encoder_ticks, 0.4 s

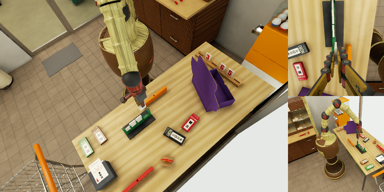R joints 50 16 27 101 0 37 -118, 368 -399 1035, 0 1 -100, -93 38 1, 5. Torso joints 340. Base. Camera 669 -669 1870, -33 34 -88, 87 48 -14
2616,2227,2353,3199,2053,2465,704,5,340,0,0,2048

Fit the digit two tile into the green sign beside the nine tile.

2620,2261,2363,3177,2047,2437,720,0,340,0,0,2048
